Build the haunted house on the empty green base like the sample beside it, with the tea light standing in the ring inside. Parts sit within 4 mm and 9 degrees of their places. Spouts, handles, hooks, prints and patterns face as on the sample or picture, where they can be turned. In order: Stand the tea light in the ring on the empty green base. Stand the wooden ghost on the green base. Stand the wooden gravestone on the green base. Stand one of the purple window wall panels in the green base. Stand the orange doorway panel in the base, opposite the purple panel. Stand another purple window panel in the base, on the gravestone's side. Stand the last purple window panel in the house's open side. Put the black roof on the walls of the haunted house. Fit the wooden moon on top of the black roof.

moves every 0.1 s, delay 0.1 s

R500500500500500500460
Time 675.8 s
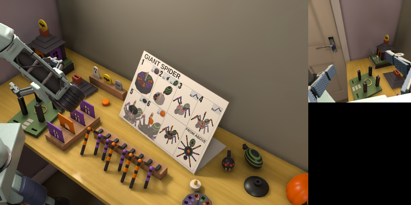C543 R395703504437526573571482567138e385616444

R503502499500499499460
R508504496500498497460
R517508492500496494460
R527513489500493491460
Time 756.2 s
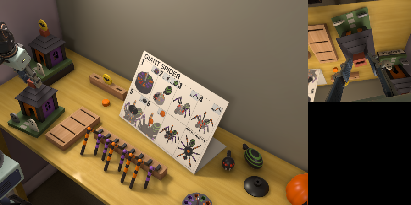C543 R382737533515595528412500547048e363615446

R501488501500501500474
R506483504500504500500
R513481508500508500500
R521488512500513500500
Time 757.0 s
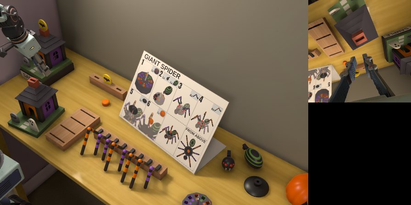C543 R398729543524595520435500576022e361616455

R528500517500518500500
R528500517501518499500
R528500517501518499500e492511532
R528500517500518499500
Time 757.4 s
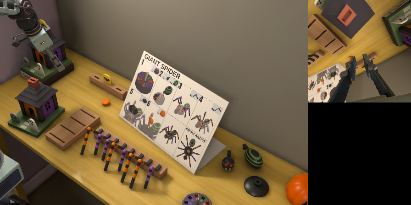C543 R409729550528595514455500589022e359620469

R528500518500518499500
R528500517501518499500
R527500517501518500500
R527500517500518500500
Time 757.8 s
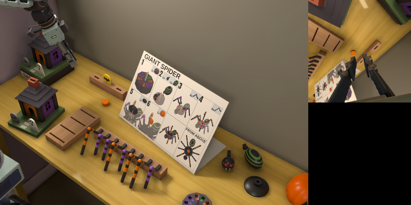C543 R421729557531595505481501598022e358627484

R528501517500518499500
R528501517501518499500
R527503516501517499500
R525506515501517499500
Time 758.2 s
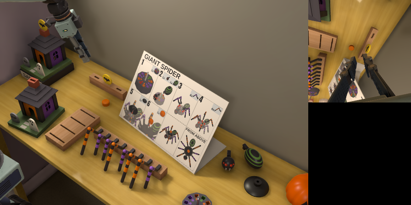C543 R433729565532595496509501600022e362637498

R523509515500518500500
R520513513500518500500
R519517511501517499500
R516522510501517499500
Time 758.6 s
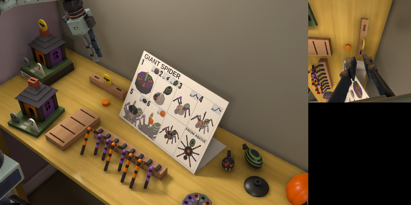C543 R442735571530594487536501593022e370651510

R513527508501517500500
R510532506500516500500
R506532504500514499500
R502525502501510499500
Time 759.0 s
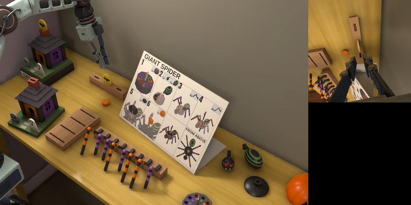C543 R447749573527594479560501580022e376665518

R501515500501505500500
R500507500
hold
R500500500500500500500
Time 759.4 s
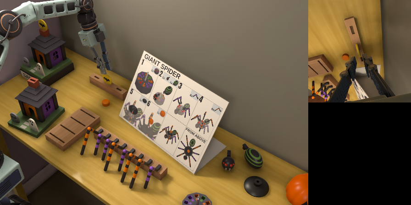C543 R447752574526594479562500579022e377668519

hold
hold
R500504500
R500508500
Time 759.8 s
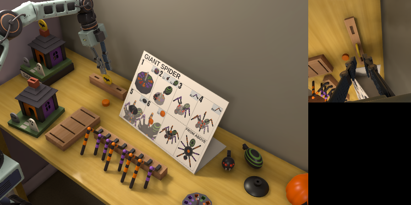C543 R447753573526594479562500578022e377668519

R501514500
R501518500
R500517500
R500514500
